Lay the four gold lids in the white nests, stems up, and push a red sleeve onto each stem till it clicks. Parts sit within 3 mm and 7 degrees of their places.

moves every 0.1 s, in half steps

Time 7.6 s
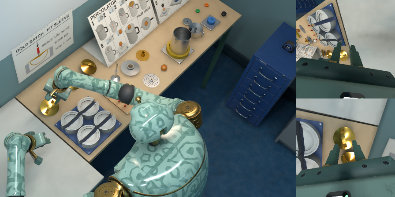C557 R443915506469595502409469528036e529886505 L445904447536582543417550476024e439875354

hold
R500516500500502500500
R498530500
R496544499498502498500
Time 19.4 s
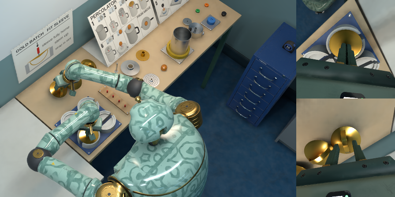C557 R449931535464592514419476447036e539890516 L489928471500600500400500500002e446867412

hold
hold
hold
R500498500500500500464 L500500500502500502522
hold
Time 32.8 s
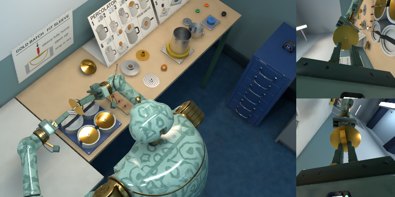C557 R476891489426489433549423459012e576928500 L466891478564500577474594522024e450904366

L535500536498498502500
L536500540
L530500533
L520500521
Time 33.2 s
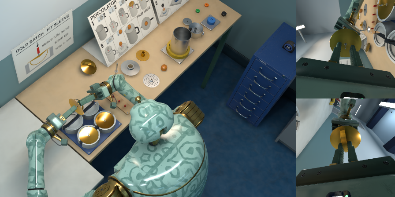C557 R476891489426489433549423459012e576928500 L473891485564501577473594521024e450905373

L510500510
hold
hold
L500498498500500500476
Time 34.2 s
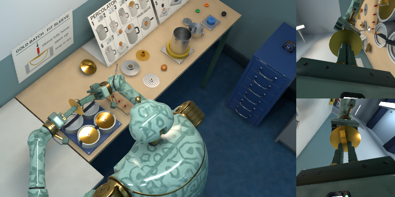C557 R476891489426489433549423459012e576928500 L474891486564501577473594521002e451906374

hold
hold
R500500498
R507500504 L498500498500500502500
R523502519 L494500491497502505500
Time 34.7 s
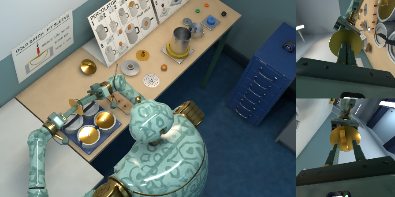C557 R477891489426489434549423458036e577929500 L474891486563502577472594520002e450905374

R530506531505500497500 L492502488496506511500
R519508535510500492500 L500506498492508517500
R504512540518500483500 L510512510489510522500
R499518555528502473500 L516516520486514530500
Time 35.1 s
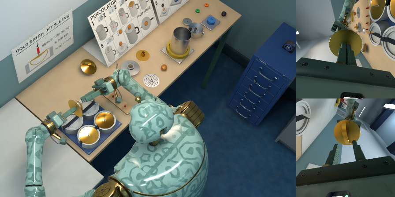C557 R480893497425499434544423453036e581925507 L474893486567514573462591517002e447901376

R500522569536504467500 L519520525482518537500
R502524576538504465500 L519524526479520543500
R502524578538504463500 L517524526479520543500
R502522578538504463500e484428558 L517522526481520543500
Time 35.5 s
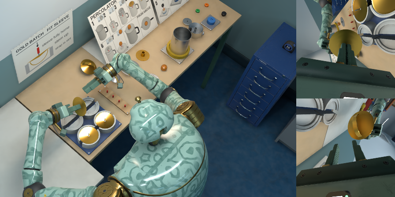C557 R480899513428536440523431432036e581911524 L477899491568544559439578512002e443890388

R504522578538504463500e478430546 L517522526481518543500
R505522581538504463500e475430542 L515522524479518543500
R505520581538504463500 L515522524479520543500
R505520581538504463500 L513522525481520543500
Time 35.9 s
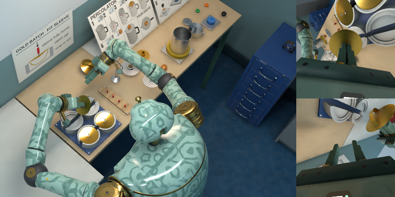C557 R481904531442569457504449414036e575896533 L481904497557571540419557513002e444878404

R507518581538504463500 L513520525481520543500
R507518581538504463500 L514518523481520543500
R507520581540504465500 L513518525481518543500
R507522581540504465500 L511520525481518543500
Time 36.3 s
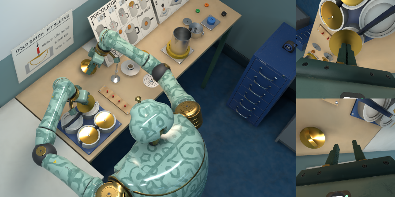C557 R483908549463591481492476403036e567883536 L483909503535591521407532519002e452867420

R507524581538504463500 L509522524479520543500
R507526581538504463500 L509528524479520541500
R507524573538504467500 L510530522484518537500
R505518556530502476500 L508524518488514530500
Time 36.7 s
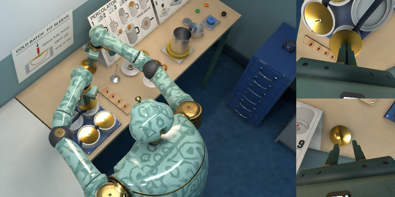C557 R485914567488599508487506401036e555875533 L485915508508600503405507531002e466861435

R503510535520500484500 L506514511492508519500
R501506515510500492500
L502500498500502502500
hold
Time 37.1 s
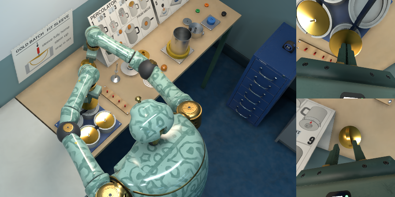C557 R485915572496599517487516402036e551873532 L485917510499600499406499534002e471861439

hold
R498514498 L502508500
R496530497500502500500 L502518498502500500500
R495546497 L500526498
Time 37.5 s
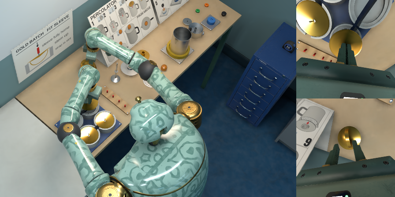C557 R485919572496599517487516402036e551875531 L485919509499600500406499535002e471862439

R495552497498502500500 L500532500
R496546499 L500534500
R497534504 L500530498
R500524502 L500522498
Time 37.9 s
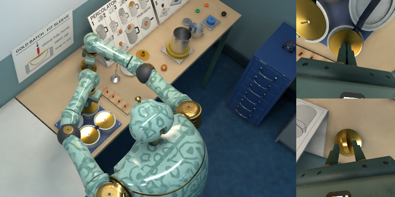C557 R484929572497599516486515402036e549878529 L485926509499600500406499535002e471866439

R500514500 L502516498
R500506500
hold
hold
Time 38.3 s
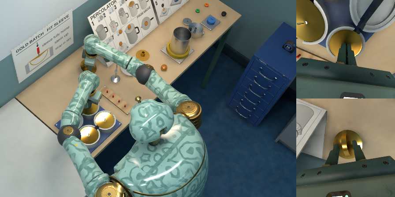C557 R483931572497599516486515402036e549879528 L485928509499600500406499535002e471868439

hold
hold
hold
R502498500
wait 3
R500498500500500500464 L500500500500500500522
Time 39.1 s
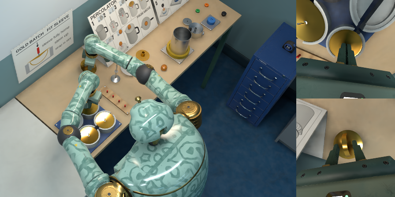C557 R484931573497599516486515402036e549879529 L485928509499600500406499535002e471868439

hold
hold
hold
R500484498497498504500 L500486498
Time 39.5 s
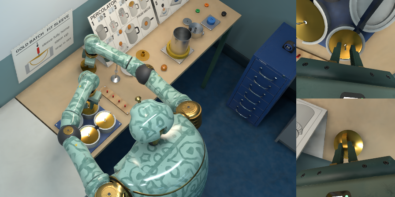C557 R484931573497599516486515402012e548879528 L485928510499600500406499535024e472868439

R499462496492496509500 L500460498
R500450492487494512500 L499450496503498496500
R499456485485494511500 L497460487509496488500
R494462470481492514500 L490468480518492475500
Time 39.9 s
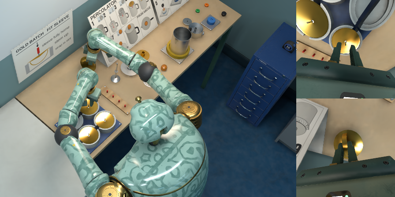C557 R483922571489599508489506401012e551877531 L485920508503600503406502533024e467864436

R491456447473488521500 L484468470524488464500
R493456425468486524500 L481464463529488459500e415524409
R493460407466486526500 L482466461532488456500e425536400
R492466394464486525500 L482468461530486455500
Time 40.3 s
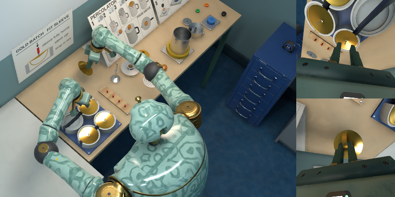C557 R481914556473595485499484401012e559880534 L481913501530592524407523527024e450869417

R490468390464484525500 L480470461530486455500
R492468392466484526500 L480470461532488456500
R492466390466486526500 L477468463532488454500
R494466391464486525500 L475466462530486453500
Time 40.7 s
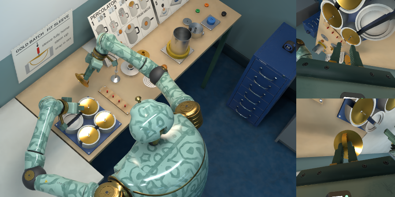C557 R479907533459582460514462409012e566888534 L477906493553570548416547526024e442881396

R494466391464484525500 L476466460530486455500
R494464392466484526500 L476464460532488456500
R494464392466484526500e500554471 L474464460532488456500
R494464392466484526500 L472464459532486456500
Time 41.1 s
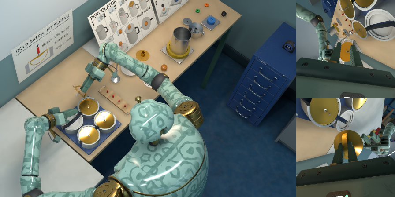C557 R478899510451560437532445423012e568898530 L471898485565537566431566531024e444893379

R494464392466486526500 L472464459532486456500
R497466409471488522500 L473468462529488461500
R499476434478490518500 L480476469521492470500
R500486461485494511500 L487486483514494481500
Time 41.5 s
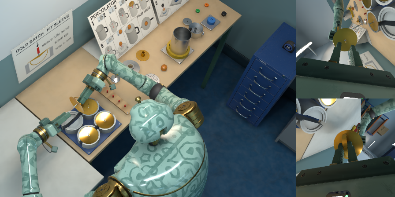C557 R477892491450537422548437439012e566908522 L466892477565505576448576539024e449903367

L495494493
R501498496 L500498498503500496500
hold
hold
